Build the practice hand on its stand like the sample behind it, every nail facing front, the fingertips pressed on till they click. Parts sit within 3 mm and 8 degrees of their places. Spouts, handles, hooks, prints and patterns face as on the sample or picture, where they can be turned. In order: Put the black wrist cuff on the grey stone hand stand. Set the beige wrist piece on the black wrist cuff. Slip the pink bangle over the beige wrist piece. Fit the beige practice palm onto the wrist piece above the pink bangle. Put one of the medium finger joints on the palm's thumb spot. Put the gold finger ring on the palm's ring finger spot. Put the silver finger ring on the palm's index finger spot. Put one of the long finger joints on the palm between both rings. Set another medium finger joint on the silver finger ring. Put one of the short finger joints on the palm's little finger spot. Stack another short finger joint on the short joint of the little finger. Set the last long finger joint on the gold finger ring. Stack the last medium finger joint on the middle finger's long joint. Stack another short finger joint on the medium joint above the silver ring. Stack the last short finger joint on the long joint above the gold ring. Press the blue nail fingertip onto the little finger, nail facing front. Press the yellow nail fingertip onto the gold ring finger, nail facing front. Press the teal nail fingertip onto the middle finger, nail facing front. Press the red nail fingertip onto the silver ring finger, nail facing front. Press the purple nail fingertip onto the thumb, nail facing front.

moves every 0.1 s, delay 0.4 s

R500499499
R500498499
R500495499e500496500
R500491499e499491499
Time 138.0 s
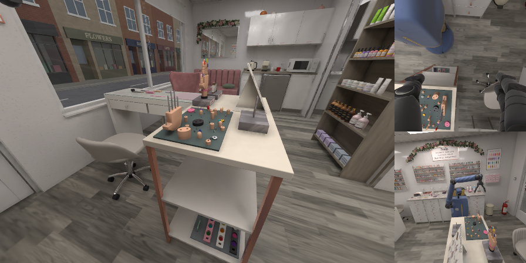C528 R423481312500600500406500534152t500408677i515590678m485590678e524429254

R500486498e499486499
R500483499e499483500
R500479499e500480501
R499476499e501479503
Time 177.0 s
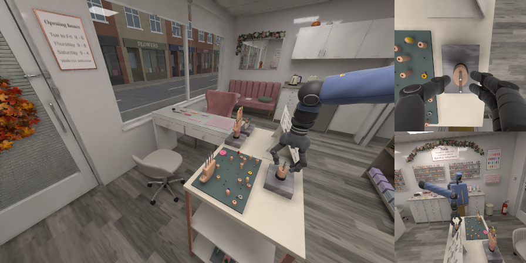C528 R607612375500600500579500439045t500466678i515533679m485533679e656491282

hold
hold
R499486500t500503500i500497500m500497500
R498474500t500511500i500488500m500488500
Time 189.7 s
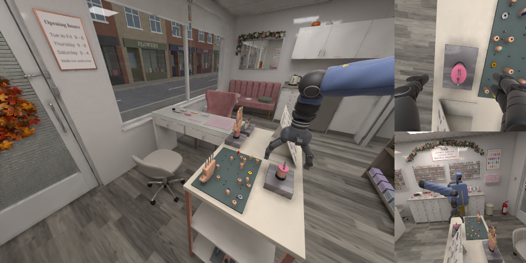C528 R605603375501600500412501548137t500420677i515579678m485579679e654488282

R462495502500462500500t500507500i500488500m500489500e478489514
R462494503500462500500t500508500i500488500m500489500e477489514
R461494503500462500500t500508500i500488500m500489500e476489513
R460494503500462500500t500509500i500488500m500489500e476489513
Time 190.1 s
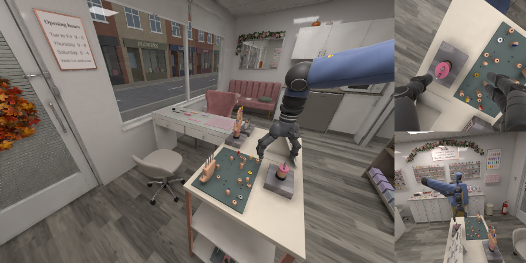C528 R589597377501600500400501498114t500428677i515565678m485565678e643480288

R462494502500462500500t500509500i500488500m500488500e476490512
R462494502500462501500t500509500i500488500m500488500e476490511
R461494502500461501500t500509500i500488500m500488500e474490511
R461494503500461500500t500511500i500495500m500489500e472489511
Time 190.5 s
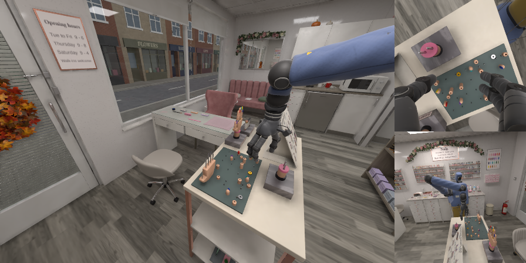C528 R575596378501600500413501452093t500437677i515552678m485553678e635475292

R462494503500463500500t500511500i500495500m500494500e472490511
R461494503500462500500t500512500i500496500m500496500e472490510
R462494502500462501500t500512500e472490509
R461494502500462501500t500503499i500496499m500497499e470490508
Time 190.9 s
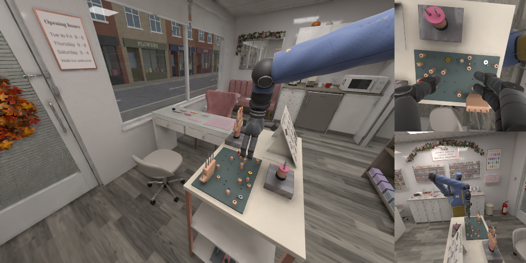C528 R560594379501600500452501412068t500448677i515538678m485539678e624470296

R462494503500463501500t500504500i500499500m500499500e469491507
R461494503500462500500t500503500
R462495503500462500500m500501500
R461496502500462501500
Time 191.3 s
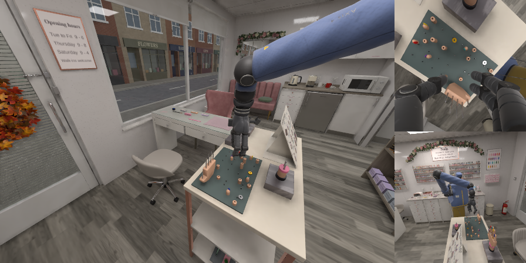C528 R544592380501600500505500400048t500462677i515532678m485532678e611465300

R464499503500468501500
R467501502500474500500
R477506501500485500500
R487508500
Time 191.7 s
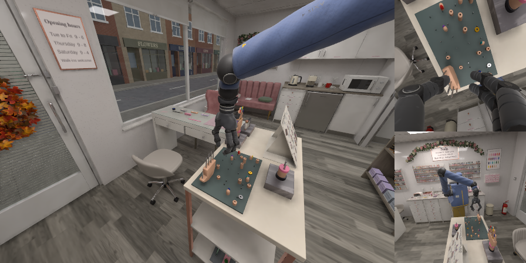C528 R529590382501600500556499417042t500466677i515531678m485531678e597460303

R496507500e499504505
hold
R499500499
hold
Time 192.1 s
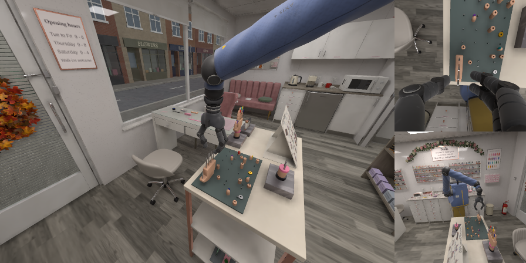C528 R516591383501600500583499444042t500467677i515531678m485532678e586458306

hold
hold
hold
R499510499
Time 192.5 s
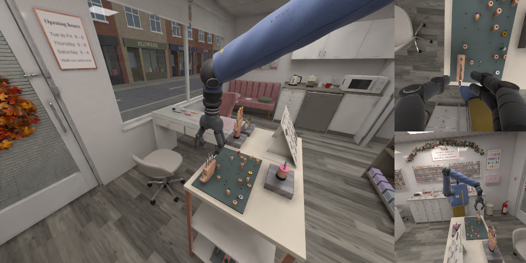C528 R516593383500600500583500444042t500467677i515531678m485532678e585459307

R498522499
R498535499
R499541499501500501500
R499544499e503524521
R499540499
R498530499
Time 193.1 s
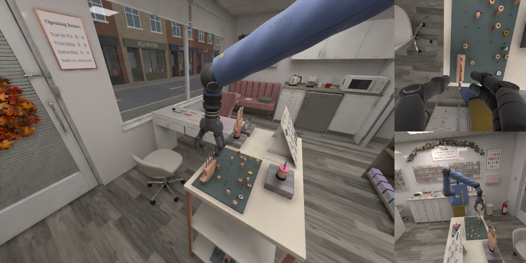C528 R515598383500600500583500444042t500467677i515531678m485532678e585461309

R499520499t500505500i500495500m500496500
R499509499t500506500m500495500
R499504499t500506500i500495500m500495500
Rt500506500i500495500m500495500
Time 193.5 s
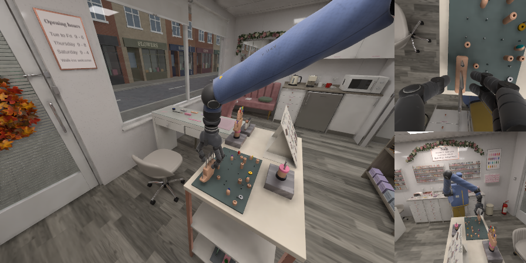C528 R515615383499600500583501444042t500467677i515531678m485532678e586470317

R498501499t500506500i500495500m500495500
Rt500506500i500495500m500495500
Rt500501500i500499500m500499500
Rt500506498i500495499m500496499
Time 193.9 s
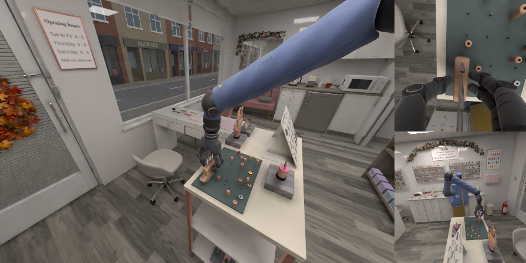C528 R516621383499600501583501444031t500473677i515526678m485527678e587474320

Rt500511495i500491497m500492497
Rt500516493i500488495m500489496
Rt500515494i500488496
Rm500489497
R499499500i500488496
hold
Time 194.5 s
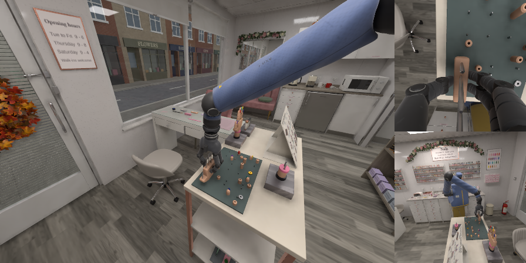C528 R515621383499600501583501444024t500477677i515523678m485524678e587474320

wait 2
R499491499
R501484499
R510479498
R522479497
R536479496e523487481
R546480495e527487478
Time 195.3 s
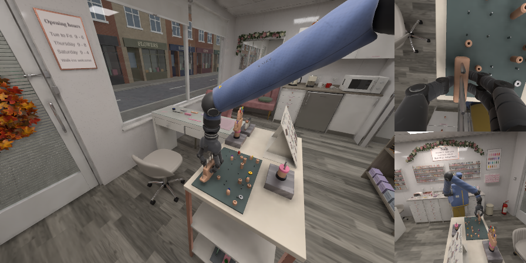C528 R515621383499600500583501444023t500478676i515523678m485523678e587474319

R551479495
R551480494499500499500e539498479
R552481495e543504481
R551482495e541504479
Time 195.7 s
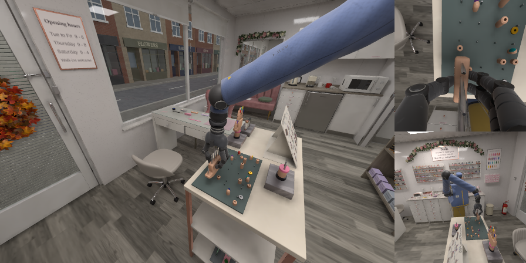C528 R527612382499600501583501444023t500478676i515523678m485523678e596467310

R551481495e543507479
R550481494e541508479
R551481494e543513479
R551481494e537509477
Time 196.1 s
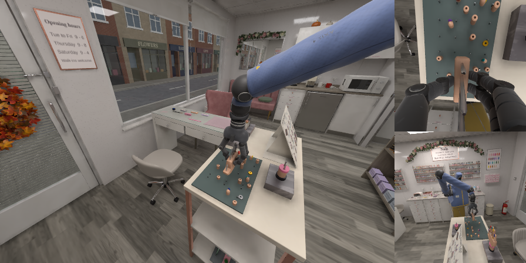C528 R546605380499600500583501444023t500478676i515523678m485523678e609466303

R551481494e534511478
R550480495e532511479
R550481495
R549482495
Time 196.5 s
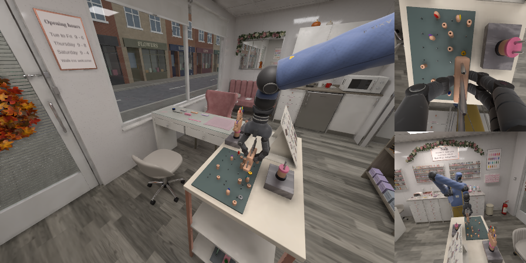C528 R570597377499600500583501444023t500478676i515523678m485523678e631470290

R543484495
R536487496
R524493497
R513498499
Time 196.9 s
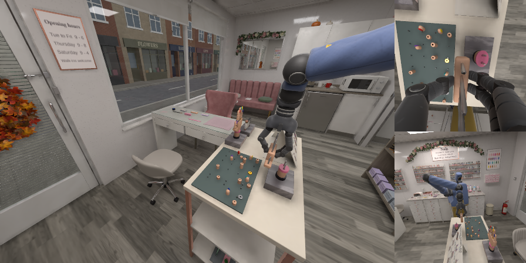C528 R589591376499600500583501444023t500478676i515523678m485523678e641472282

R505500499
R501501499500499499500
R498501499
R498500499500500499500
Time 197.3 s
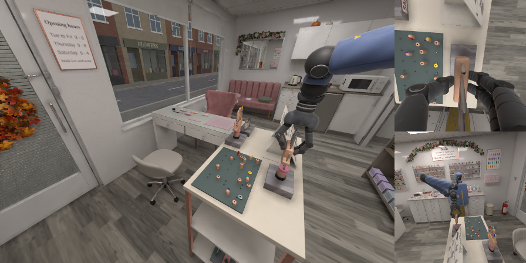C528 R605586374499600500583501444023t500478676i515523678m485523678e646472274

hold
Rt500514495m500488496
hold
hold
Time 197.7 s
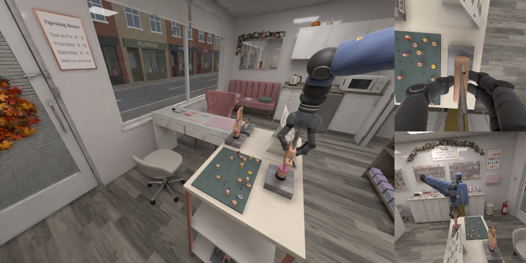C528 R607587374500600500583500445023t500478676i515523678m485523678e647473274

hold
hold
R498497500
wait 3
R498500499
R498502498
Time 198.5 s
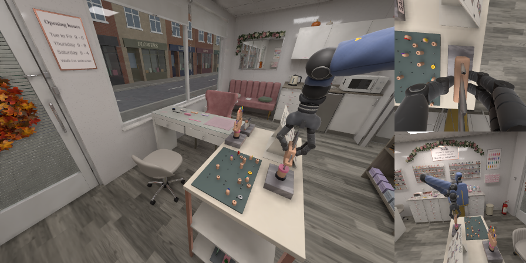C528 R607587374501600500583499444023t500478676i515523678m485523678e646472274

R497503498e501502501
R497503498e501502502
R498503499e502504502
R498504499e503505503
R499505500e504507503
